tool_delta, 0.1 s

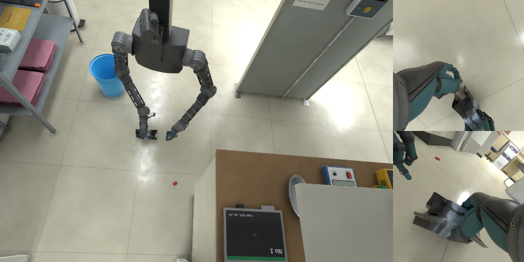R -160 1834 792, -1 100 0, -1 0 -100, 30, tips 15 22 125, 21 67 126, 4 68 125, -12 62 122. L -9 1788 761, -89 46 -1, -46 -89 -2, 0, tips 33 -78 94, 28 -110 121, 6 -40 64, -10 -37 59. Base. Camera 1910, 13 90 42, 99 -15 0

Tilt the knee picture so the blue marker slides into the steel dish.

R499501498500500500485t500507499i500497499m500497499r500500500 L500500500t499500500i500500500m500500500r500500500 B500500500
